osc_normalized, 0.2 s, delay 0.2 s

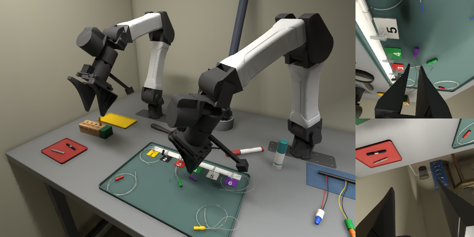R 367 -309 149, 67 -2 -74, 6 100 3, 75. L 352 35 42, -6 -44 -90, 99 -15 1, 18. Camera 751 217 422, -77 -44 -46, -49 87 -1

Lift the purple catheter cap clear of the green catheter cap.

[0.000, 0.000, 0.000, 0.000, 0.000, 0.000, -1.00, 0.004, -0.004, 0.001, -0.004, -0.004, -0.001, 0.52]
